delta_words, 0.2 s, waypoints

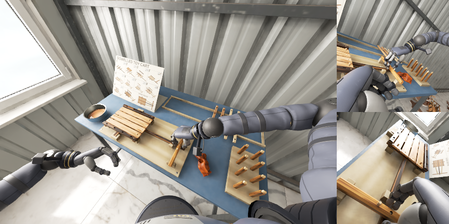R 58 527 273, -2 100 -2, -88 -1 48, 26, tips 15 26 124, 24 68 126, 7 67 125, -10 42 59, -22 41 54. L -222 465 142, 80 33 -51, -57 16 -80, 20, tips 15 -29 124, 21 -64 126, 4 -64 125, -12 -65 122, -28 -67 110. Base. Camera 579, 0 73 69, 100 0 0

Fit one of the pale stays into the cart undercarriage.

R right 0 open 1t500500500i500501500m500501500r500499505l501500503 L open 1t500501501i500500500m500500500l500500500
